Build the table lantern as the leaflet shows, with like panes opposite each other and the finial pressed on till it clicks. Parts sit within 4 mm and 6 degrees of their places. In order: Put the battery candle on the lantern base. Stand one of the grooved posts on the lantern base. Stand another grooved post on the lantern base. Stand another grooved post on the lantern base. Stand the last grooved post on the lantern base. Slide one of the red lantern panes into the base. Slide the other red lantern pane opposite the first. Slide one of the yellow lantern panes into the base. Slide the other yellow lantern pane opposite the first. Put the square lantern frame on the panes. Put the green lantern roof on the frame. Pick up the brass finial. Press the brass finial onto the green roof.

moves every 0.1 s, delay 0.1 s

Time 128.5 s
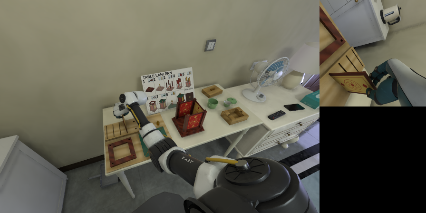C543 R441651391483587547406500466007t515535624i524557625m506556625r490540566l478539559e504614308 E466543

Rt500504500i500495500m500496500
Rt500502499i500499499m500499499
Rt501508497i499498498m500497497r500500499l500500499
Rt502513495i498496497m499495496r500500497l501500497
Rt502513495i498494498m499494497
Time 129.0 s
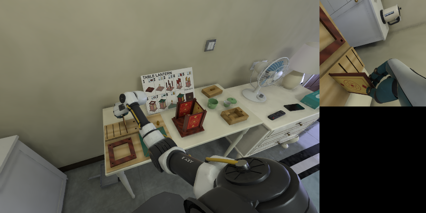C543 R441651391483587547406500466001t515537624i524553625m506553625r490540566l478539559e504614308 E466543

Rr500500497l501501497
Rr500500497l501500498
Rl500500498
Rt501512496r500500497l500500498
hold
Rm500494497r500501497l500501498
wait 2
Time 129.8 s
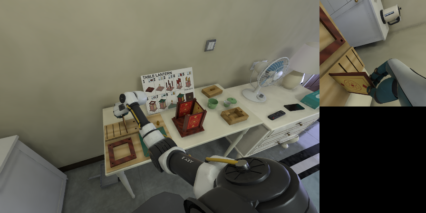C543 R441651391483587547406500466000t515539624i523553625m506553625r490540558l479540553e504614308 E466543

Rl501499501
hold
hold
Rl501499501
hold
Rl501499501
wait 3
R500490499
R500480499
R500471499
R500469498
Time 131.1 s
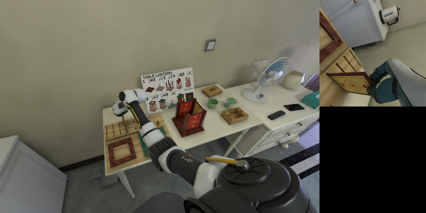C543 R441646391483587547406500466000t515539624i523553625m506553625r491541558l480538554e504613308 E466543

R500470498
R499475499
R499485499
hold
R500498498
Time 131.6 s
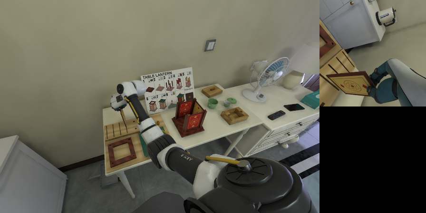C543 R441635391483587547406500466000t515539624i523553625m506553625r491541558l480538554e503611310 E466543

hold
hold
B497503500
B488509500
B476517500
B467523500
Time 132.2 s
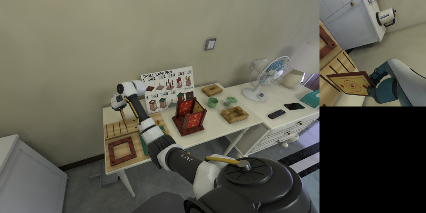C544 R441636389483587546406500466000t515539624i523553625m506553625r491541558l480538554e503611308 E466543

B466524500
B470521500
B480513500
hold
hold
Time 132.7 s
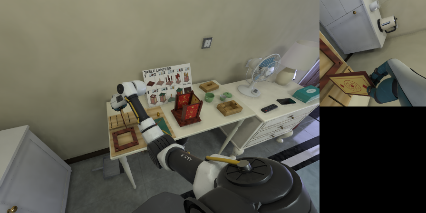C543 R441634392483586548406500466000t515539624i523553625m506553625r491541558l480538554e503611314 E466543

hold
hold
hold
hold
hold
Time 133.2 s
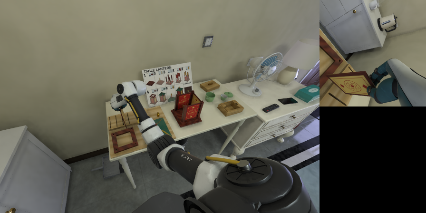C543 R441635390483587547406500466000t515539624i523553625m506553625r491541558l480538554e503611309 E466543

hold
hold
hold
R509492501
R519485502
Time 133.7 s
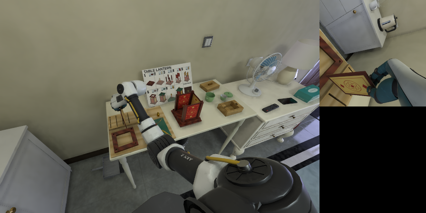C543 R441635391483587547406500466000t515539624i523553625m506553625r491541558l480538554e503611309 E466543

R531478506
R538475509
R544472512499499501500
R546472512
R547471512
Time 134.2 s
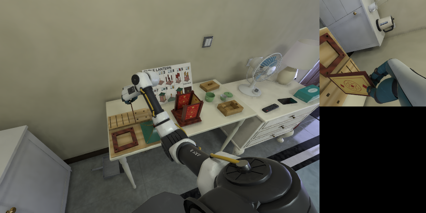C543 R459624396482587547406499466000t515539624i523553625m506553625r491541558l480538554e515611316 E466543

R546471511
R547471511499499501500
R547472511
R549472512
R548473512
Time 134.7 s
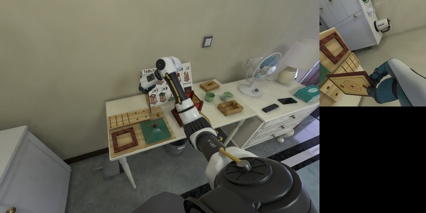C543 R483610402481587546406498465000t515539624i523553625m506553625r491541558l480538554e537604325 E466543

R549473512499499501500
R548474512
R550475512
R550477512
R551479512499499500500
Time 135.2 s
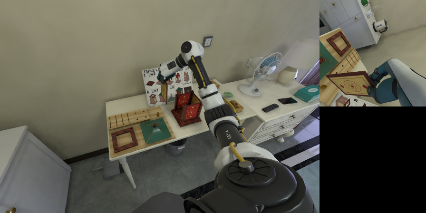C543 R508598409479587544407496464000t515539624i523553625m506553625r491541558l480538554e555591330 E466543

R551481513
R548487511
R542496510500500500500
R529509506
R516519502500500500500
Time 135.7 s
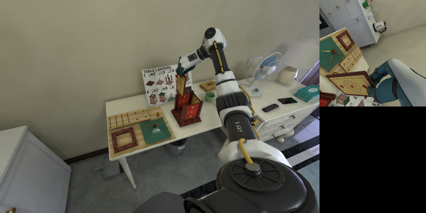C543 R532593416478587543407495463000t515539624i523553625m506553625r491541558l480538554e563578333 E466543

R506523499
R501519498
R500511498
R500503498
hold
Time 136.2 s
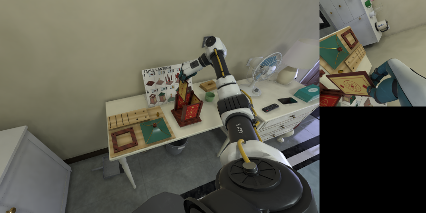C543 R535602417478588543407495463000t515539624i523553625m506553625r491541558l480538554e565580331 E466543

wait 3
R499498497
R499498496
hold
hold
R499497498
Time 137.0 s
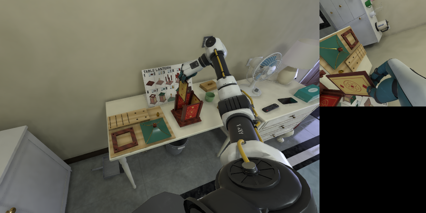C543 R535603416478588543407495463000t515539624i523553625m506553625r491541558l480538554e565580331 E466543

hold
R499499498500500501500
R499502497500499502500
R500505497
R500506498
R500507498
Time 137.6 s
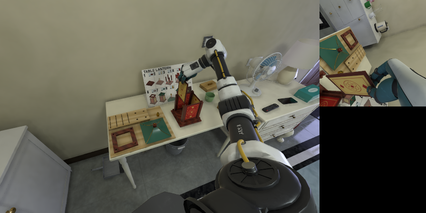C543 R535604416476587543408494462000t515539624i523553625m506553625r491541558l480538554e565581331 E466543

R499507497
R499507497
R500506498500500500500
R500504498
hold
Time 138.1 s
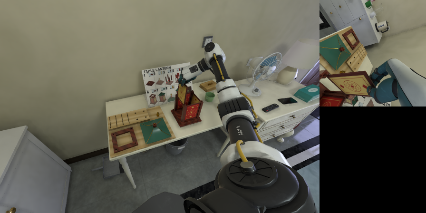C543 R535609416476587543408493462000t515539624i523553625m506553625r491541558l480538554e566582330 E466543

hold
hold
R499506498
R499516498
R499525497
R500528498
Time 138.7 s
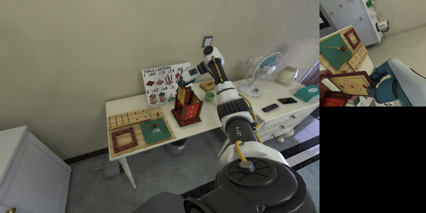C543 R534614416476587543408493462000t515539624i523553625m506553625r491541558l480538554e565584330 E466543

R500530498
R499531497
R499531497
R500530497
R500529498
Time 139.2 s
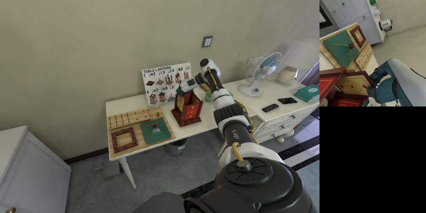C543 R534630416476587543408493462000t515539624i523553625m506553625r491541558l480538554e563588328 E466543

R500525498
R499518498
R499513497
R499509497
R499507497
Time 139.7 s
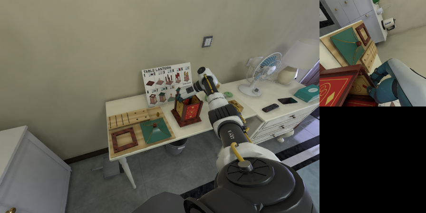C543 R535642416476587543408493462000t515539624i523553625m506553625r491541558l480538554e559590329 E466543

R499503497
hold
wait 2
Rt501506498i499497499m500497499l500499500
Rt501500500i500499500m500499500l500500501
R500498498t500498500i500502500m500502500l500501500
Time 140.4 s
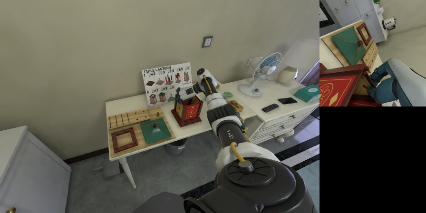C543 R534644416476587543408493462000t515538624i523553625m507553625r491541558l479538554e557590330 E466543

Rt500496500i500504500m500504500l500501500
Rt500493500i501510500m500510500r500500502l500500501
R499497497t500493500i500509500r500499504l500500503
Rt500496500i500505500l500500503
Rr499500506l500501503
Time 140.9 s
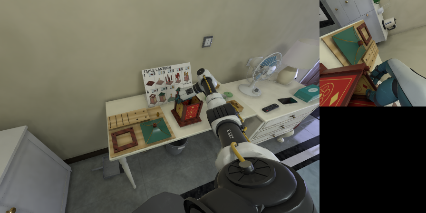C543 R534644416476587543408493462017t514530624i523563625m507563625r491540560l479539556e557590330 E466543

Rr499501504l501500502
Ri501500500r500501503
R500493497t500500501r500500502l500500501
R499484497
R500475497
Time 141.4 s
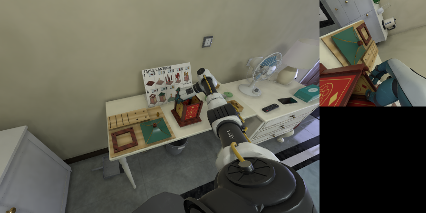C543 R535643416476587543408493462019t514530624i524563625m507564625r490540566l479539559e558590330 E466543

R499470497
R498472496
R495481495
R492492494
R489503493
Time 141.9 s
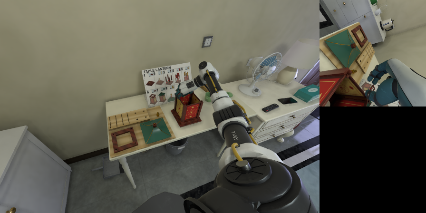C543 R533632416476587543408494462018t514530625i524563625m507564625r490540566l478539559e563590328 E466543

R490506493
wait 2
R500498498
hold
Ri500501500
Rt500496501i499507502m499496498
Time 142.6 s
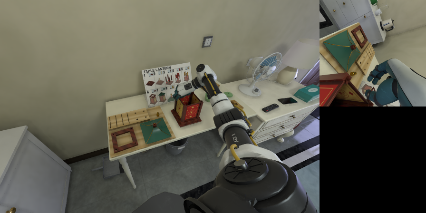C543 R531634414476587543408493462018t514530625i524563625m507564625r490540566l478539559e564592326 E466543

Rt500483502i498520503m499485486
Rt500469501i496532501m499480468
Rt501464498i494533497m500486460
Rt501474496i494522495m501495466
Ri495510497
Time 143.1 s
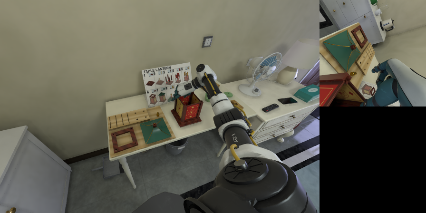C543 R531634414476587543408493462060t515496625i519600626m505543587r490540566l478539559e564592326 E466543

hold
Rm500500498
hold
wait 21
R490494493t500510501i500491501
R480490488t500516501i500483501
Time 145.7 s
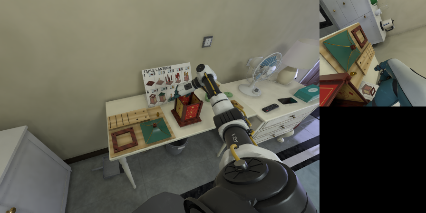C543 R531634414476587543408493462071t515488623i515605624m506543575r490540566l478539559e564592326 E466543

R468487481t500515501i500485501
R461484477t500513500i500487500
R455483474t500514500i500487500
R452483474501500500500t500507500i500494500m500500499
R451485473501500499500t500519498i501482498m500500497r500500498l501500498
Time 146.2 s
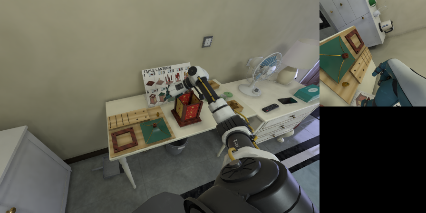C543 R515628405477587543408494462038t515510624i515583625m506543575r490540566l478539559e567598321 E466543

R451486473t500503500i500498500m500500499r500500501l501500500
R451486473t500502500i500496500r500500501
R451487473t500495501i499506501m500500502r500500501
R452489474501499499500m500500501
R451490473
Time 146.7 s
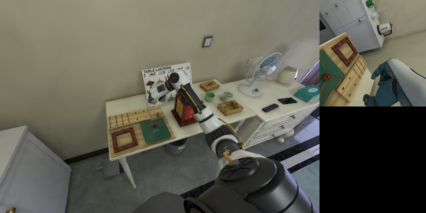C543 R490622392478587544407495462026t515518624i515575625m506543574r490540566l479539559e556608318 E466543

R450492473
R451495473
R453501474501500499500
R457508475
R468519481
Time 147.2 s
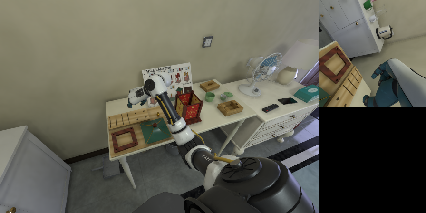C543 R466620379478587545408497462029t515517625i515577625m506543574r490540566l479539559e529618311 E466543

R480530488
R492542494500500499500
R498549497501500499500
R500554498
R499554498
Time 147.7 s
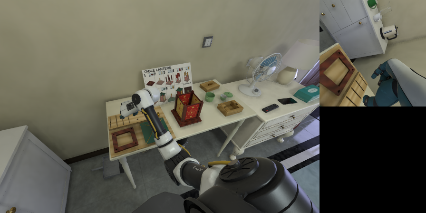C543 R457637374480587545408498462029t515517625i515577625m506543574r490540566l479539559e519624300 E466543

R499554498501500499500
R500552498
R500549498
R500542499
R500532499
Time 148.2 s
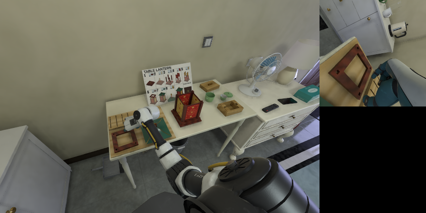C543 R456665374481587546408500462029t515517625i515577625m506543574r490540566l479539559e521628293 E466543

R500523498
R499511498
hold
R500498499
hold
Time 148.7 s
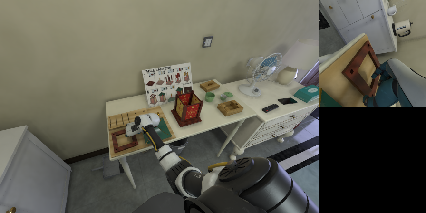C543 R456676374480587546408499462029t515517625i515577625m506543574r490540566l479539559e520628293 E466543

hold
hold
hold
R500498500
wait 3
R499505499
R499510499501500500500
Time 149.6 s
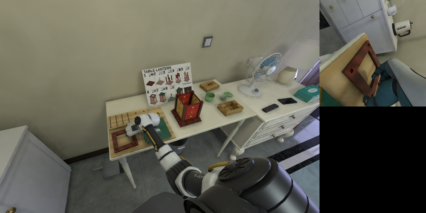C543 R456676374480587546408499462029t515517625i515577625m506543574r490540566l479539559e520628293 E466543

R500513498
R500510498
R500506498
hold
hold
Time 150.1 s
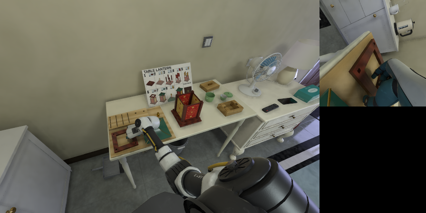C543 R456681374480586546408500462029t515517625i515577625m506543574r490540566l479539559e520628293 E466543

Rt500506500i500495500
hold
Rt500506500i500495500
Rt500505500i500495500
Rt500505500i500495500
Rt500505500i500494500
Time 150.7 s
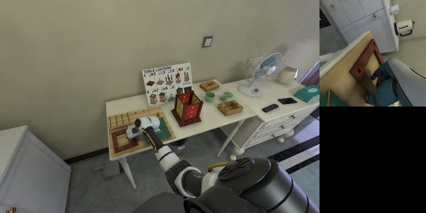C543 R456681374480586546408500462019t515523625i515572626m506543574r490540566l479539559e520628293 E466543

Rt500505500i500494500
Rt499500500i500494500
Rt500507498i501493498
Rt502523492i504478492m500500498r500500497l500501498
Rt504538483i506466483m500500497l500500497
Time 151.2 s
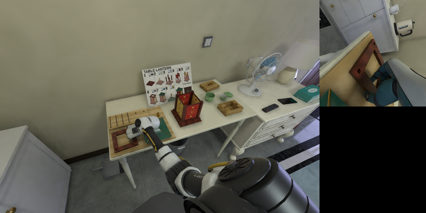C543 R456681374480586546408500462012t515527625i515565626m506543574r490540566l479539559e520628293 E466543

Rt505541480i507462480m500500497r500500497
R500497499m500500497r500500497l501500498
R500490499m500500497r500500497l501501498
R500481499500501499500m500500497r500500497l501501498
R501470500500502500500t505539481m500500497r500500497l500500498
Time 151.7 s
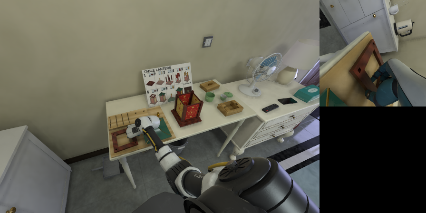C543 R457679374481586546408500462010t515530624i515565625m506543569r490540561l479540555e520628293 E466543

R504462500500505500500
R512456503501510500500m500500497r500501497l500500498
R520456505501515501500
R526459508500519501500m500500497l500501498
R529464509500520501500
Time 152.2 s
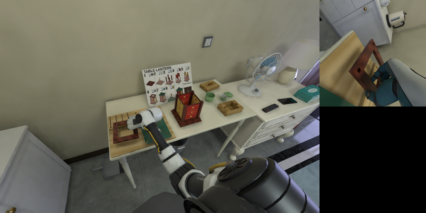C543 R463660376488586550403500478010t515530624i515565625m506543565r490541557l479540552e524630290 E466543

R531467510500520501500m500501498r499501499l500501499
R533470510501519501500
R535471511501519500500
R536473511500519500500m500501500r500502499l500501500
R537475512500520501500
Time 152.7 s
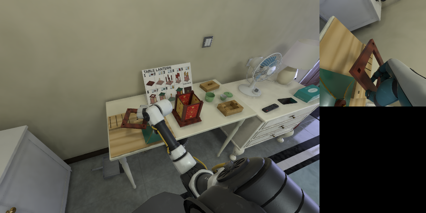C543 R480645382505586551401499512010t515530624i515565625m506544563r490542556l478541551e534630291 E466543

R538476512501520501500
R538478512501520500500
R538479513501520500500
R539480513501520501500
R540481513501520501500
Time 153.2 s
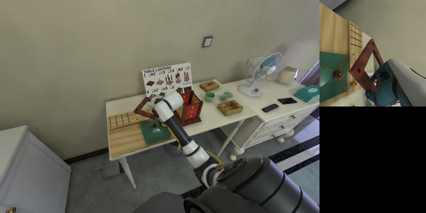C543 R501634389521586547411497546010t515530624i515565625m506545563r490543556l478542551e547627295 E466543

R541482513500519500500
R541483514500520500500
R541484514501520500500
R541485514501520501500
R543487514501520501500
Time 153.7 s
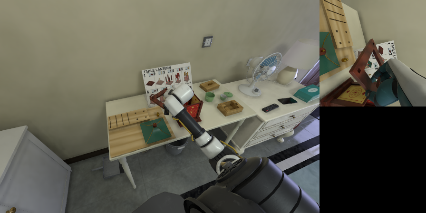C543 R523627396535586537432496574010t515530624i515565625m506545563r490543556l478542551e561620301 E466543

R543489514501519500500
R543491515501519500500
R543493515500519500500
R541499513500515500500
R535505511501510500500
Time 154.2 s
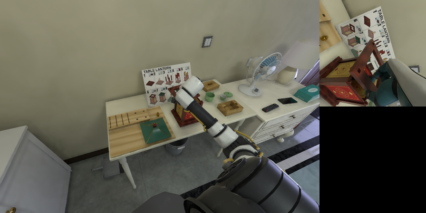C543 R545623404544587523461495592010t515530624i515565625m506545563r490543556l478542551e573610307 E466543

R522511506
R510513502
R502510500t507539481
hold
hold
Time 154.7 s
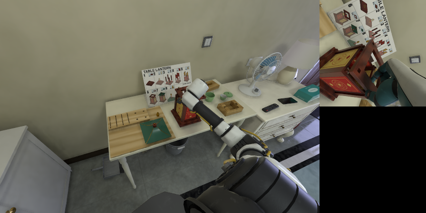C543 R554629407546586521466495594010t515530624i515565625m506545563r490543556l478542551e578606306 E466543

R499497499
hold
Rl502497502
hold
Rl502497503
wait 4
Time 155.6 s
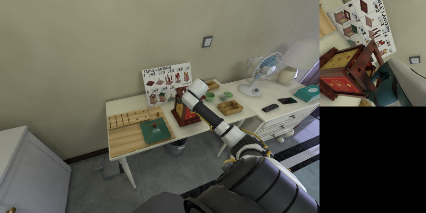C543 R554629407546586521466495594010t516530624i515565625m506545563r490543556l480538554e578606306 E466543

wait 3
R499502499499500500500
R499506500498499500500
R499509500498499500500
R499508500498499500500
hold
hold
